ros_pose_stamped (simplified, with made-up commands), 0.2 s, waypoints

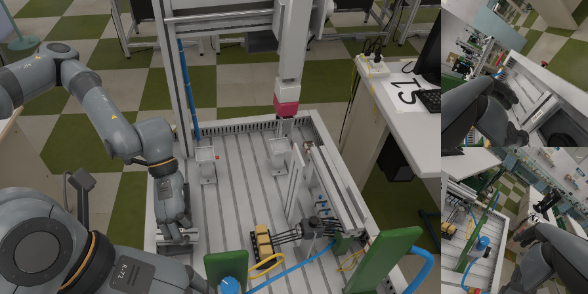R 516 1 334, 0 0 -100, 100 0 0, 96, tips 17 -13 122, 29 106 124, 6 107 125, -18 107 121. L 445 232 121, 30 6 -95, -17 98 1, 51, tips 17 -13 124, 27 -81 125, 6 -81 124, -13 -40 67. Camera 623 -122 770, -14 68 -72, 99 16 -4
right_pose: {position: {x: 0.5156, y: 0.0015, z: 0.3342}, orientation: {x: -0.707, y: -0.707, z: 0.000, w: 0.000}}
right_gripper: {position: 0.0960}
right_thumb: {thumb_x: 0.0168, thumb_y: -0.0127, thumb_z: 0.1219}
right_index: {index_x: 0.0291, index_y: 0.1059, index_z: 0.1235}
right_middle: {middle_x: 0.0056, middle_y: 0.1070, middle_z: 0.1246}
right_ring: {ring_x: -0.0180, ring_y: 0.1068, ring_z: 0.1211}
left_pose: {position: {x: 0.4446, y: 0.2317, z: 0.1214}, orientation: {x: -0.086, y: 0.984, z: 0.017, w: 0.155}}
left_gripper: {position: 0.0512}
left_thumb: {thumb_x: 0.0170, thumb_y: -0.0134, thumb_z: 0.1236}
left_index: {index_x: 0.0266, index_y: -0.0809, index_z: 0.1246}
left_middle: {middle_x: 0.0056, middle_y: -0.0813, middle_z: 0.1243}
left_ring: {ring_x: -0.0131, ring_y: -0.0405, ring_z: 0.0671}

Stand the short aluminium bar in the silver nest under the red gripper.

right_pose: {position: {x: 0.5155, y: 0.0017, z: 0.3344}, orientation: {x: -0.707, y: -0.708, z: 0.000, w: 0.000}}
left_pose: {position: {x: 0.4445, y: 0.2304, z: 0.1032}, orientation: {x: -0.090, y: 0.984, z: 0.016, w: 0.152}}
left_gripper: {position: 0.0447}
left_thumb: {thumb_x: 0.0170, thumb_y: -0.0154, thumb_z: 0.1236}
left_index: {index_x: 0.0267, index_y: -0.0789, index_z: 0.1246}
left_middle: {middle_x: 0.0056, middle_y: -0.0793, middle_z: 0.1243}
left_ring: {ring_x: -0.0131, ring_y: -0.0404, ring_z: 0.0661}
